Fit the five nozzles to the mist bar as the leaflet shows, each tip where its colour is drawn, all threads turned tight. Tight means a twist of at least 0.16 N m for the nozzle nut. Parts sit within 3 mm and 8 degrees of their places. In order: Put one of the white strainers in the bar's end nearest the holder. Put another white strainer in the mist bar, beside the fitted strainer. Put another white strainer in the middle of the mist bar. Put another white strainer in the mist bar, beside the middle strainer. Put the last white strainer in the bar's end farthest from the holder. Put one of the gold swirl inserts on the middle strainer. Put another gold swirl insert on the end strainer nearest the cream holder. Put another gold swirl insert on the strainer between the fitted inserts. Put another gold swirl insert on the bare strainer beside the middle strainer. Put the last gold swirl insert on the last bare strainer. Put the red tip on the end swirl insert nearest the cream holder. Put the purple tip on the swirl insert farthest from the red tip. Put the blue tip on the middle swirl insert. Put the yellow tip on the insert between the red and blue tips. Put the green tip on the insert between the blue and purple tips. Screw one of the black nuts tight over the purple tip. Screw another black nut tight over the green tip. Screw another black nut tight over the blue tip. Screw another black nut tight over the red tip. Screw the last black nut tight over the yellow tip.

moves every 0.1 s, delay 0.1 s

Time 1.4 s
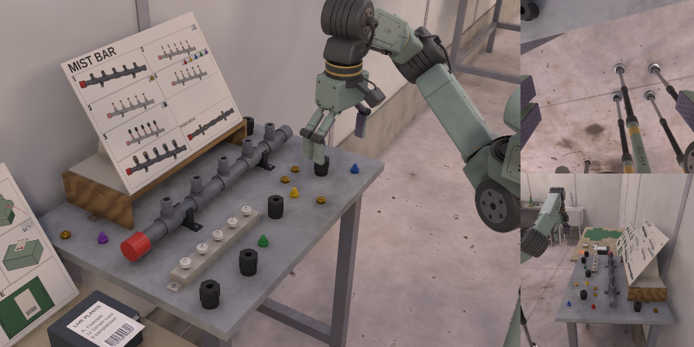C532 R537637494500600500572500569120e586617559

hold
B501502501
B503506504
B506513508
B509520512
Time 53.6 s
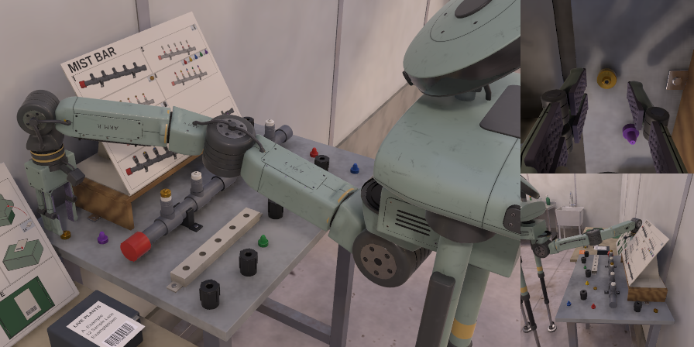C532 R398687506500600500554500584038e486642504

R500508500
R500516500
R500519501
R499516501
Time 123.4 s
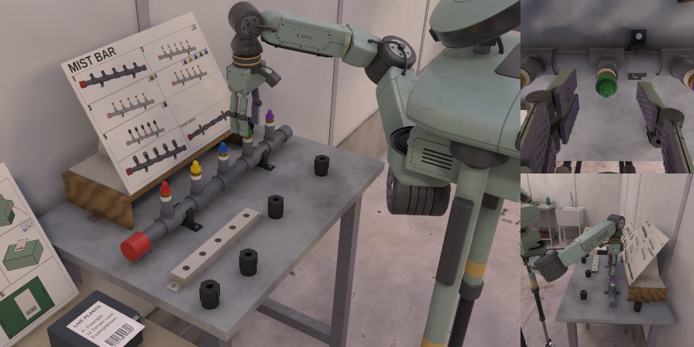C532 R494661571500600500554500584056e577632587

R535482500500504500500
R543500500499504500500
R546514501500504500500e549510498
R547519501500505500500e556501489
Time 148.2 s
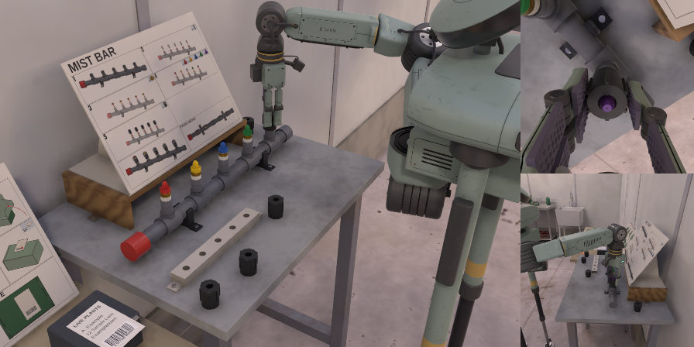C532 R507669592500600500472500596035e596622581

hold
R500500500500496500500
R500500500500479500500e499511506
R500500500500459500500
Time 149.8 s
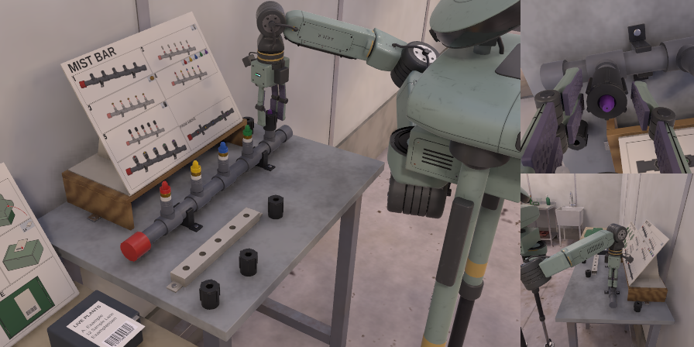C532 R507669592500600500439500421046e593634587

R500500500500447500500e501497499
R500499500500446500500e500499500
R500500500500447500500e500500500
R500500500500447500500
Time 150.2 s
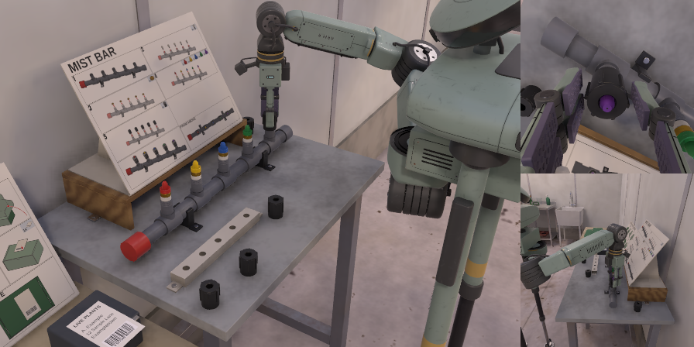C532 R507669592500600500509500400046e593634587

R500500500500448500500e501498499
R500500500500447500500e500499500
R500500500500447500500e501497499
R500500500500450500500e501498499
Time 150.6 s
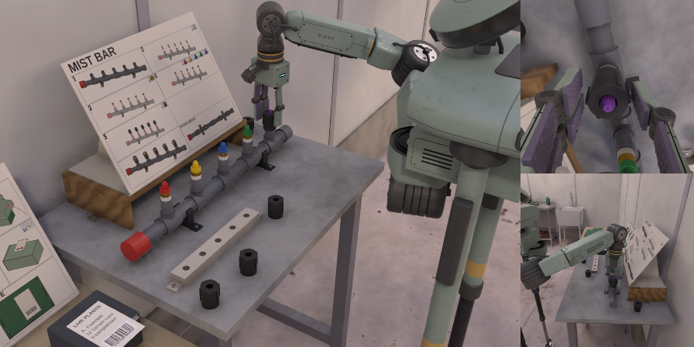C532 R507669592500600500575500434046e593634587

R500500500500468500500
R500500500500488500500
hold
hold
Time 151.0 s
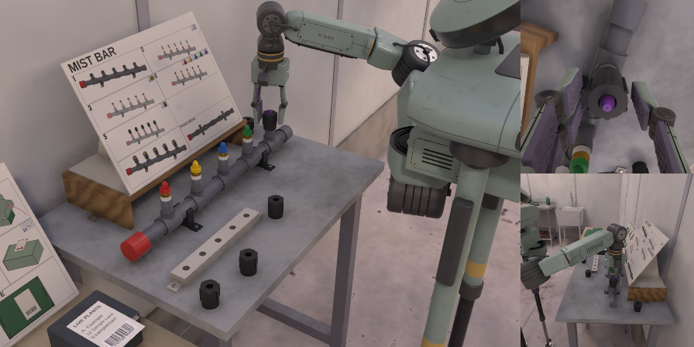C532 R507669592500600500597500476046e593634587

R500500500500500500484
hold
hold
hold
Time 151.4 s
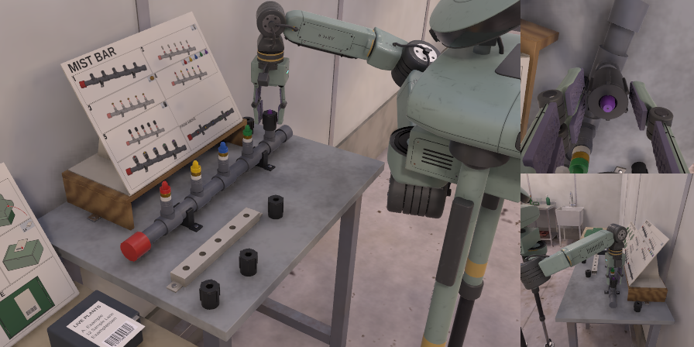C532 R507669592500600500597500477039e593634587

hold
hold
R500500500500504500493
R500500500500521500504
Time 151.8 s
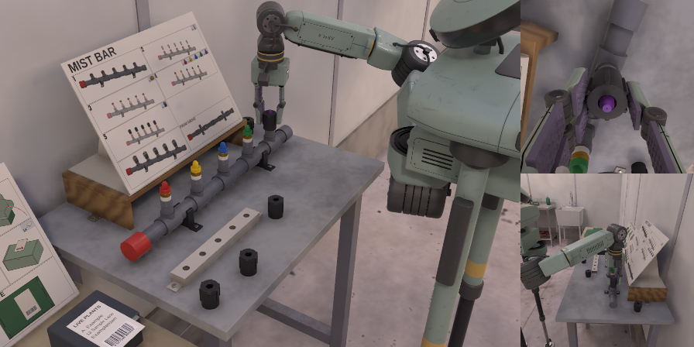C532 R507669592500600500597500476035e593634587

R500500500500540500500
R500500500500550500500
R500500500500552500500
R500500500500553500500
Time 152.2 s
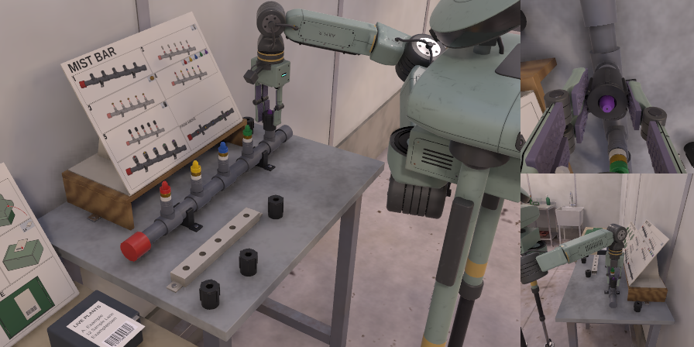C532 R507669592500600500569500428035e595630585

R500500501500553500500e501494497
R500500501500552500500e500498499
R500500501500552500500e499502501
R500500500500553500500e500499500
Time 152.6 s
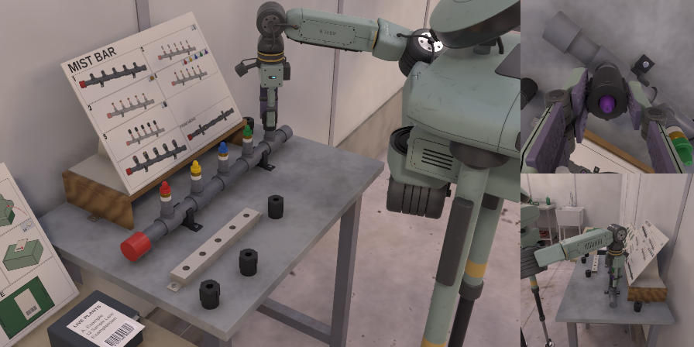C532 R507669592500600500501500400035e595626583

R500500500500554500500e499502501
R500500500500553500500e500500500
R500500500500552500500e499502501
R500500500500552500500e500499500
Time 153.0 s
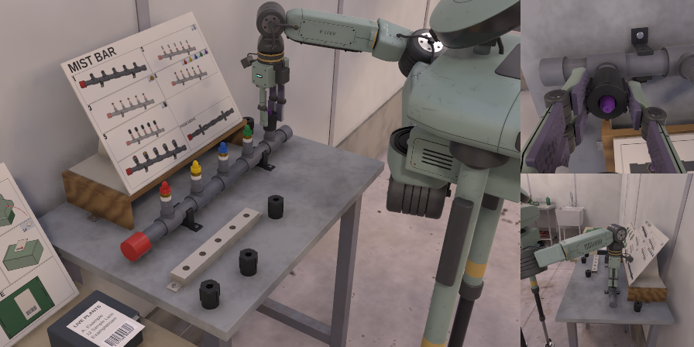C532 R507669592500600500431500427035e595626583

R500500501500553500500e499501501
R500500500500553500500
R500500500500553500500e500500500
R500500500500553500500e500499499
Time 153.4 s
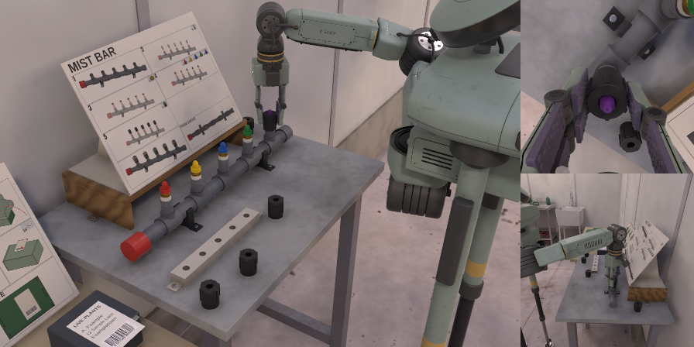C532 R507669592500600500400500495035e595625583

R500500501500551500500e499505502
R500500500500543500500e500502501
R500500500500532500500
R500500500500518500500
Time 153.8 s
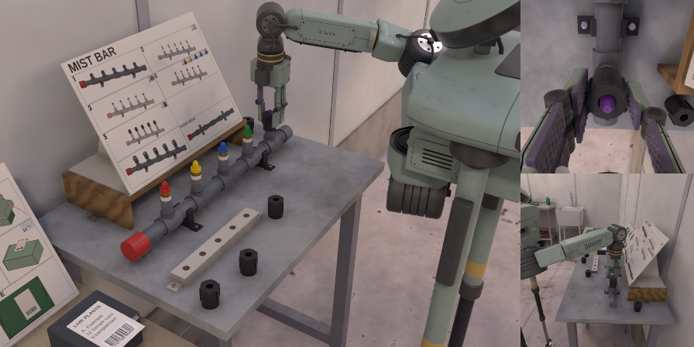C532 R507669592500600500417500556035e595626583

R500500500500508500500
hold
hold
R500500500500501500520
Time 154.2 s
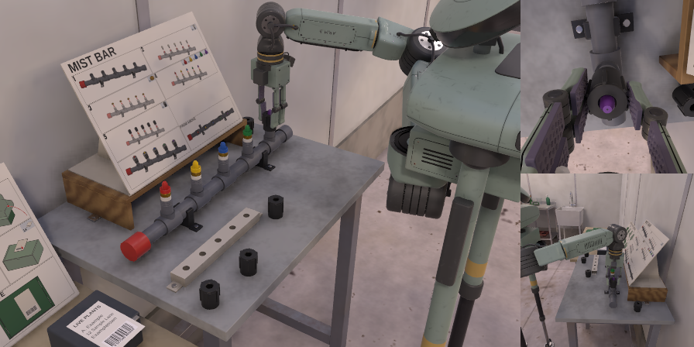C532 R507669592500600500424500564036e595625583

hold
hold
hold
hold
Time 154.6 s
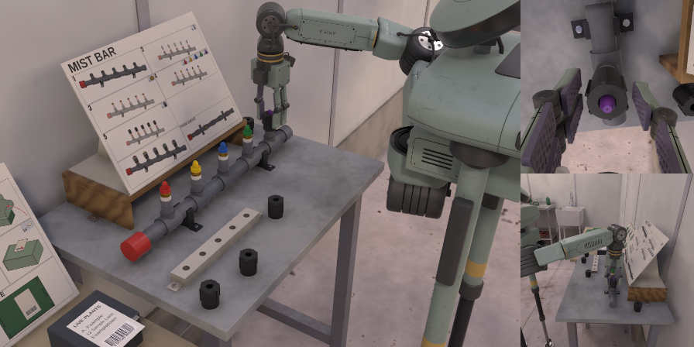C532 R507669592500600500424500565052e595625583

hold
R500498501
R501487501
R503477505500496500500
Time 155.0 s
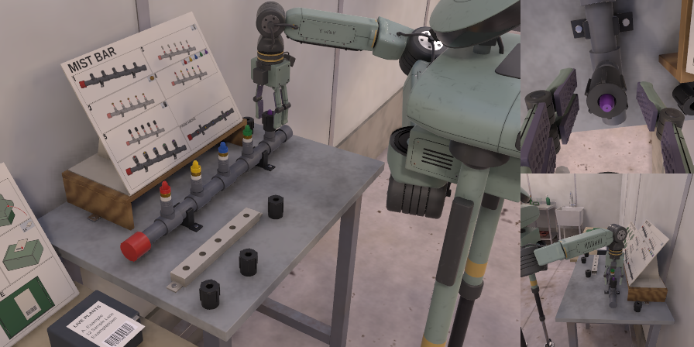C532 R507669592500600500424500565056e595625583

R512479519500480500500
R519491533500462500500
R512506542500453500500
R498515543500450500500
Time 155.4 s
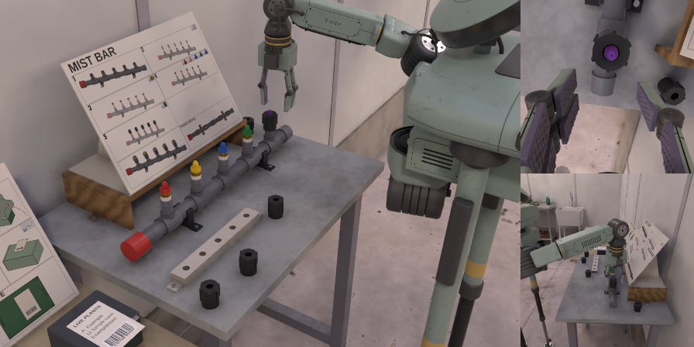C532 R513662602500600500406500534056e597626583

R482522538500450499500
R471525533501450499500
R464526528501450500500e463511507
R464525525501453501500e464508504
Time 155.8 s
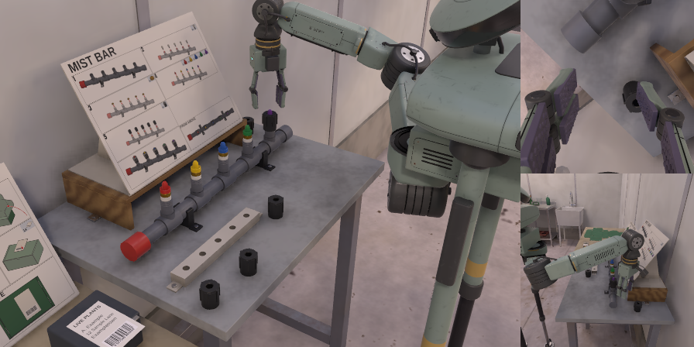C532 R504671617501600499407500464056e587636589

R469521521501458501500
R476517516501468501500
R486510509502482500500
hold
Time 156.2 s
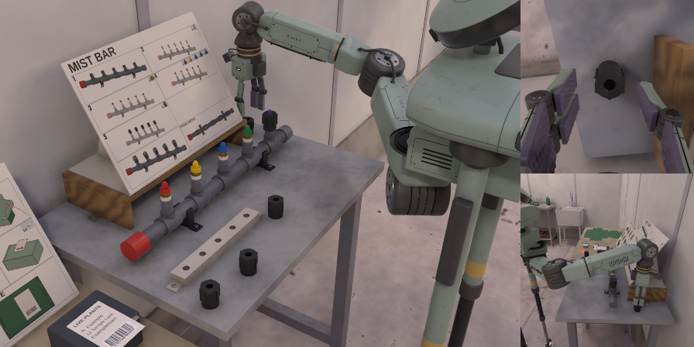C532 R493679624500600499438499421056e574640590

hold
R500500500
R499502500
R499508500500502501500
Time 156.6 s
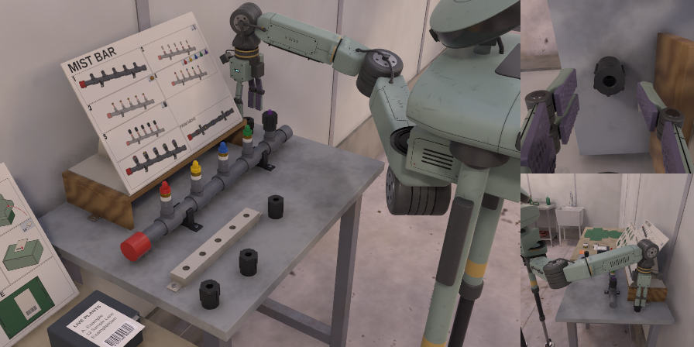C532 R492679625500600501440501420056e572640590

R500515499500503501500
R500519499500504500500
R500520499499504500500
R500516499
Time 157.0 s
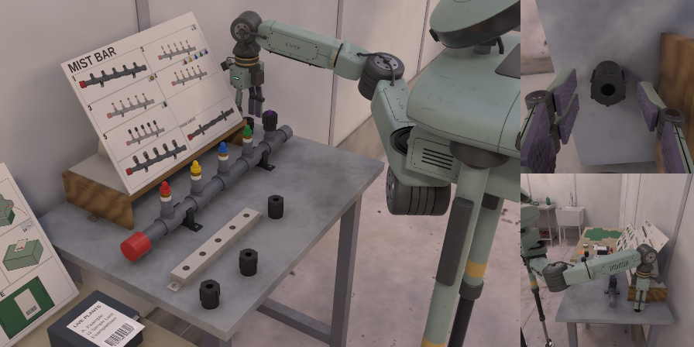C532 R492686624500600500436500423056e574644591

R500512500500501500500
R500507500
hold
hold
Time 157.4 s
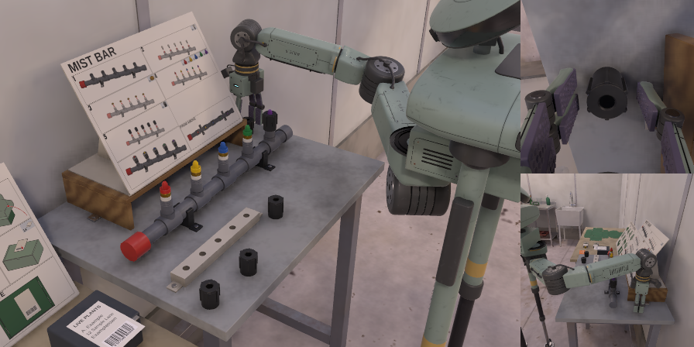C532 R492690624500600500435500424056e575645591

hold
R500499500500500500470
hold
R500500500
hold
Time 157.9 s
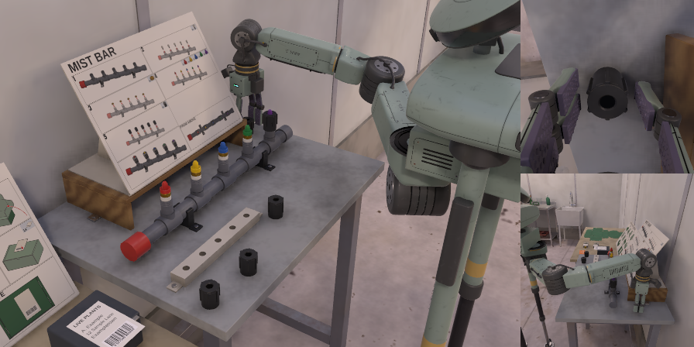C532 R492689624500600500435500424049e575645591

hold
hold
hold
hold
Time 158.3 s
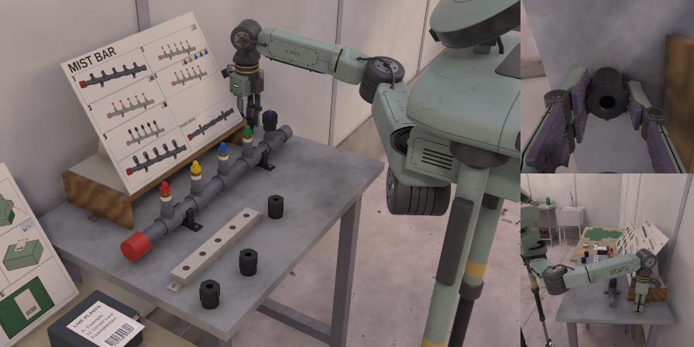C532 R492690624500600500435500424035e575645591

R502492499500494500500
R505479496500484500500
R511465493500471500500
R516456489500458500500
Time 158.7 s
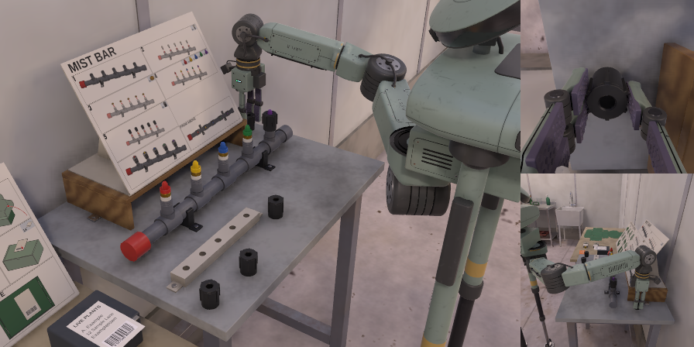C532 R494684623500600500447500415035e575644591

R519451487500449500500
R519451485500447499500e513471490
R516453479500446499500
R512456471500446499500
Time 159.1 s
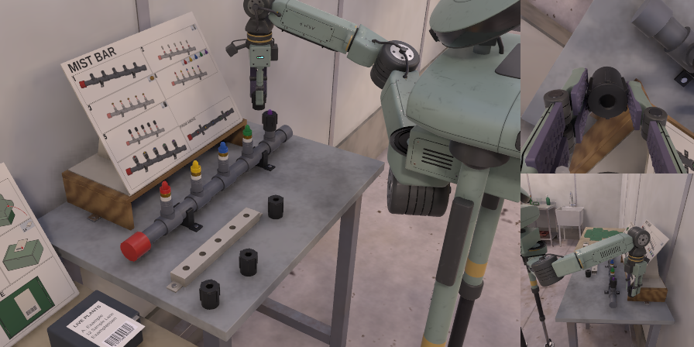C532 R501664618500600501517501401035e581635588

R506466463499447499500
R498476455499447499500e502488494
R491486450500446499500e498489495
R486494447500446499500e492497499
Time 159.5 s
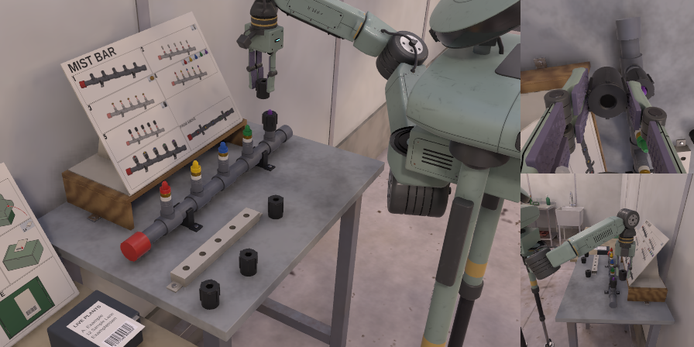C532 R503651601500600501581501441035e584628586

R483499447499446500500e487501501
R482503447499446500500e486498499
R485505453499451500500e485500500
R488508460499458500500
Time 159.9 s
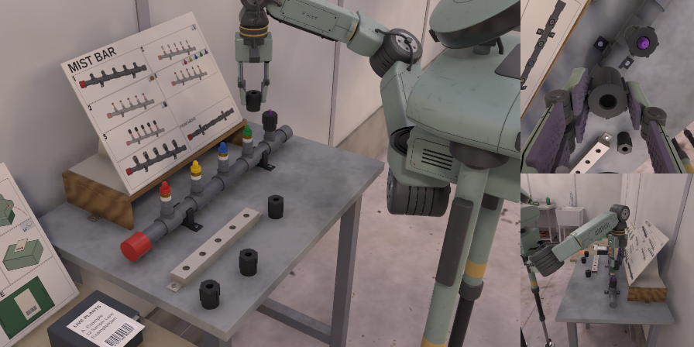C532 R496651580500600501599500513035e580626585

R492509475499472500500
R496506489499487500500
hold
R500500500500500500500
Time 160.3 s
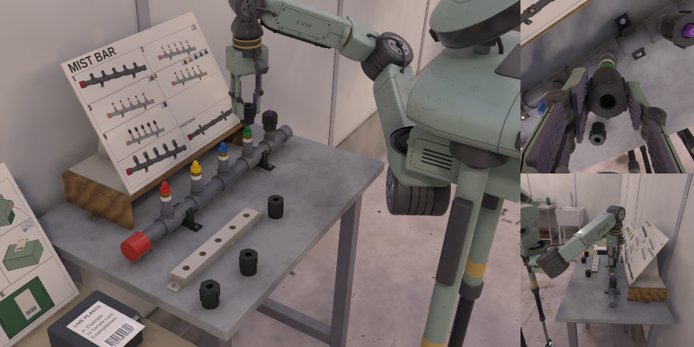C532 R494653571500600500589500546035e575629586

hold
R500504500
R500512500
R500519500e504504502
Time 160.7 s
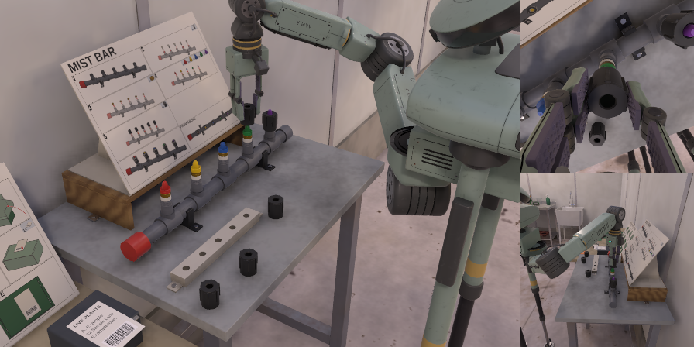C532 R494654571500600500589500546035e575629586

R499521500e508499500
R499519500e508497499
R500517500e505500500
R500514500
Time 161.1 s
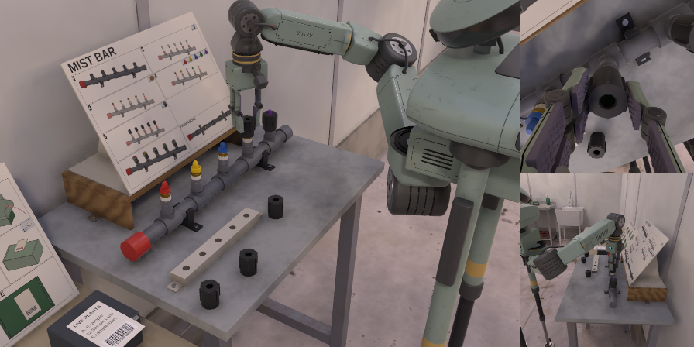C532 R493663571500600500589500545035e578630586

R500511500
R500508500
hold
R499502499500511500500
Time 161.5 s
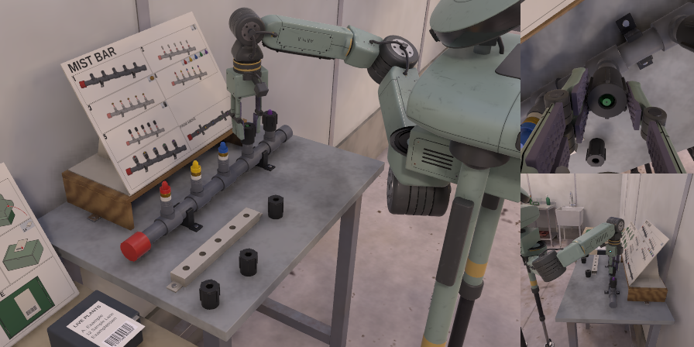C532 R494666571500600501589500545035e579631587

R499502499499532500500e502493497
R499502499499548500500
R499502499500554500500
R499502499500554500500e504488494
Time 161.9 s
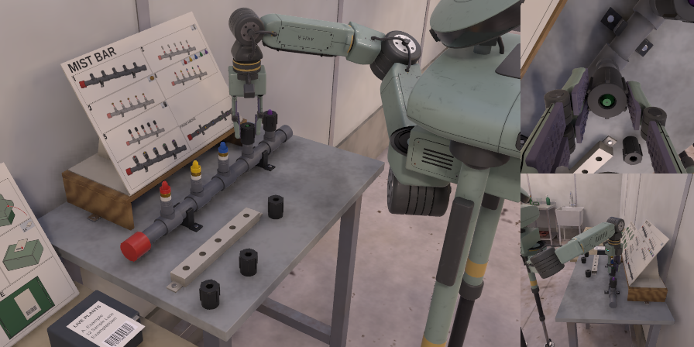C532 R494666571500600501599500490035e580626585

R499502499499554500500e501497499
R499502499499555500500e500501501
R499502499500555501500e500500500
R499502499500554501500e500501500
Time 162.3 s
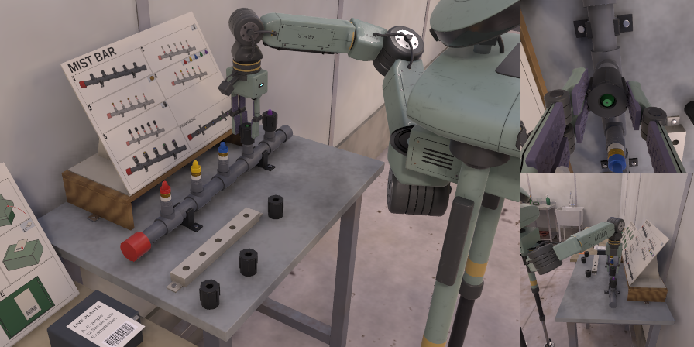C532 R494666571500600500571500430035e581625584

R499502500499555501500e499504502
R499502500500554500500e500500500
R499502500500554500500e500502501
R499502500500554501500e501498499
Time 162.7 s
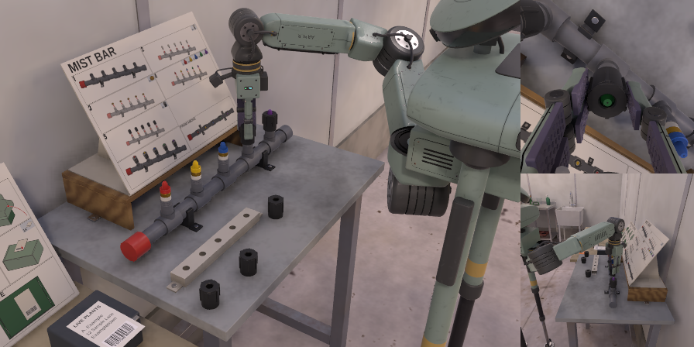C532 R494667571500600500502500400035e581625584

R499502500500555501500e500501500
R499502500500555501500e501500500
R499502500500555500500e499503502
R499502500500555500500e501498499
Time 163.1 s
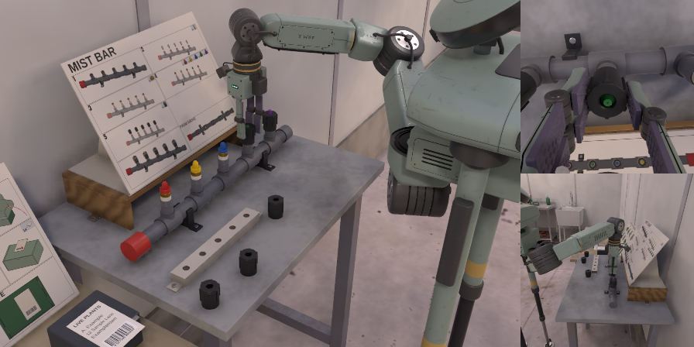C532 R494667571500600500431500427035e581625584

R499502500500554501500e501501500
R499502500500555501500e500502501
R499502500500554500500e500503502
R499501500500554500500e501500500
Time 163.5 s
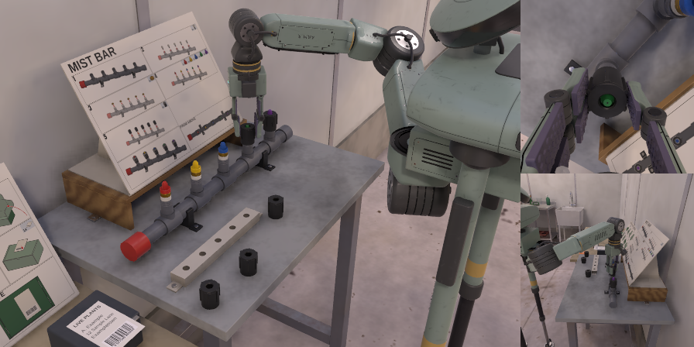C532 R494667571500600500400500496035e581625584

R500501500500555501500e501500500
R500501500500555501500
R500501500500555500500e502494497
R500501499500542500500e500500500
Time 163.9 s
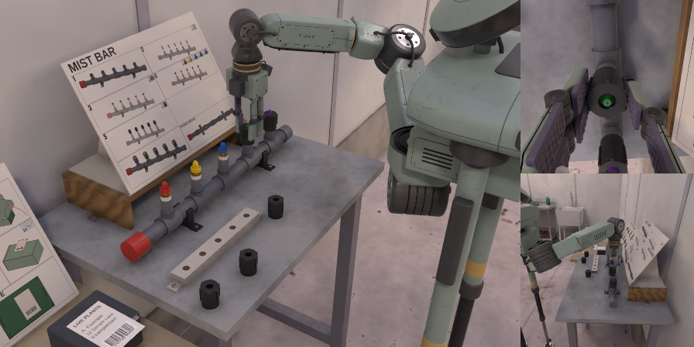C532 R494667571500600500427500568035e581623583

R500501499500521500500
hold
hold
hold
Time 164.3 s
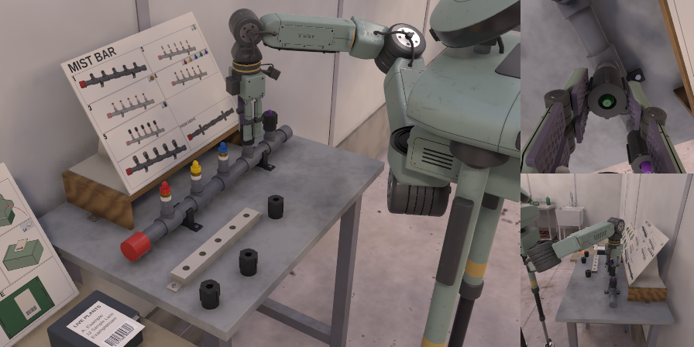C532 R494667571500600500449500586035e581623583

R500501500500499500511
hold
hold
hold
hold
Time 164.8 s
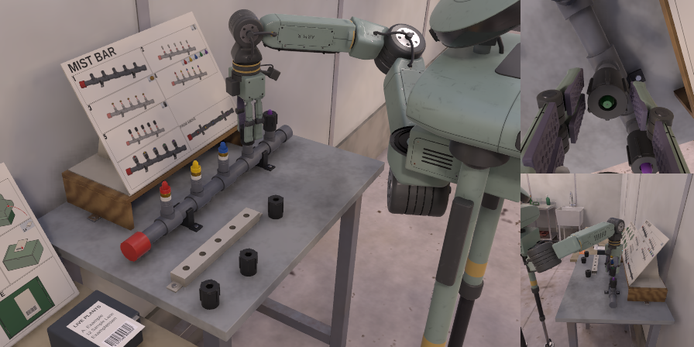C532 R494667571500600500449500586046e581623583

hold
R500500500500488500500
R500500500500467500500
R500500500500451500500
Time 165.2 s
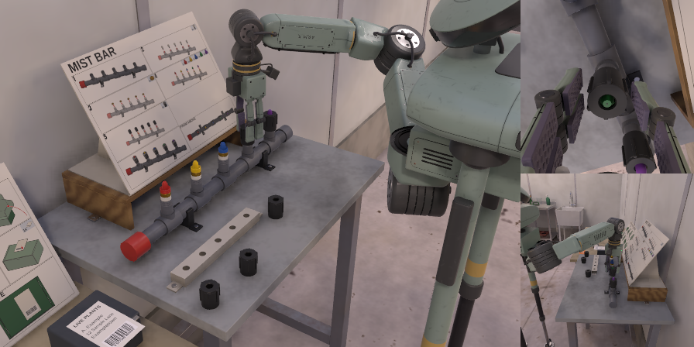C532 R494667571500600500439500579046e581624584

R500501500500444500500e492523510
R500500499500444500500
R500500500500443500500e495513505
R500500500500444500500e497506502
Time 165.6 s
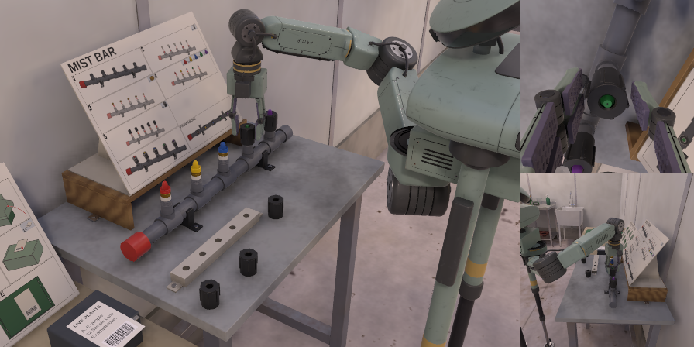C532 R494667571500600500401500512046e579632587

R500500500500444500500e500500500
R500500500500445500500e499500500
R500500500501444500500e500497499
R500500500500444500500e499502501
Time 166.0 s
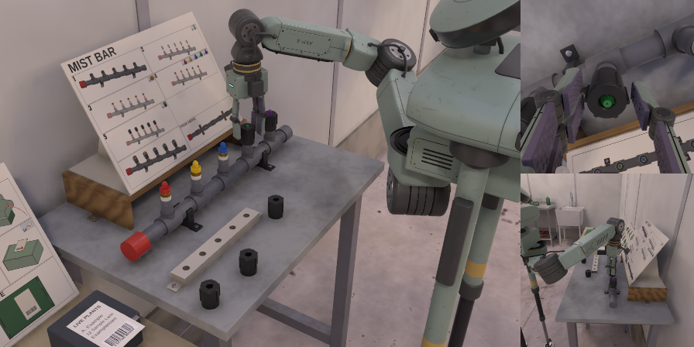C532 R494667571500600500422500437046e578634588

R500500500500444500500e500500500
R500501500500444500500e499501500
R500500500500444500500e501497499
R500500500500445500500e499500500
